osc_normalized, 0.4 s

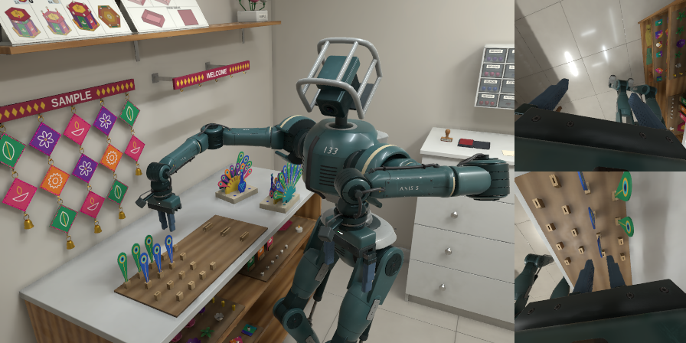R 555 -273 936, -5 -3 -100, 50 -87 0, 24. L 362 409 1080, 0 0 -100, 0 -100 0, 110. Base. Camera 908 971 1632, -46 -80 -37, -86 51 -3

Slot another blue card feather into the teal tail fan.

[0.026, 0.016, -0.041, -0.001, 0.002, 0.017, 0.56, 0.000, 0.000, 0.000, 0.000, 0.000, 0.000, -1.00, 0.000, 0.000, 0.000]
